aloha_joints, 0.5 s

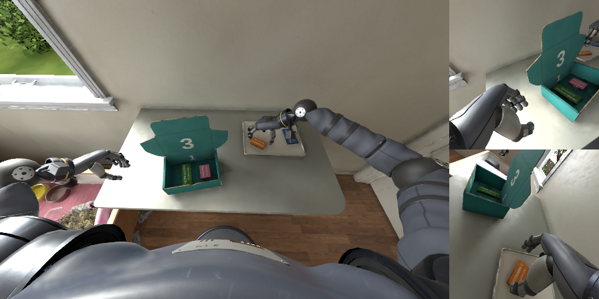R joints 60 43 -72 91 88 -54 -32, 544 -121 948, 0 1 -100, 32 95 1, 74, tips 14 2 124, 24 91 126, 6 91 126, -10 40 66, -22 39 60. L joints -31 33 47 126 77 -81 -1, 322 391 994, -2 -40 -92, -100 4 0, 34, tips 15 -22 124, 21 -71 126, 4 -71 125, -12 -72 122, -27 -74 109. Torso joints 784. Base. Head 5 56. Camera 120 6 1483, 55 5 -83, 8 -100 0
[-0.547, 0.585, 0.825, 2.204, 1.349, -1.408, -0.013, 0.35, 0.015, -0.022, 0.124, 0.021, -0.071, 0.126, 0.004, -0.071, 0.125, -0.012, -0.072, 0.122, -0.027, -0.074, 0.109, 1.046, 0.744, -1.252, 1.593, 1.527, -0.947, -0.564, 0.77, 0.014, 0.002, 0.124, 0.024, 0.091, 0.126, 0.006, 0.091, 0.126, -0.010, 0.040, 0.066, -0.022, 0.039, 0.060, 0.784, 0.000, 0.000, 0.000, 0.084, 0.984]

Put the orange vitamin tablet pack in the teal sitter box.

[-0.548, 0.583, 0.827, 2.205, 1.351, -1.409, -0.014, 0.35, 0.015, -0.023, 0.124, 0.021, -0.071, 0.126, 0.004, -0.071, 0.125, -0.012, -0.072, 0.123, -0.028, -0.074, 0.110, 1.027, 0.675, -1.280, 1.425, 1.468, -0.842, -0.499, 0.78, 0.015, 0.002, 0.124, 0.024, 0.091, 0.126, 0.006, 0.092, 0.126, -0.010, 0.040, 0.066, -0.021, 0.039, 0.059, 0.784, 0.000, 0.000, 0.000, 0.085, 0.983]
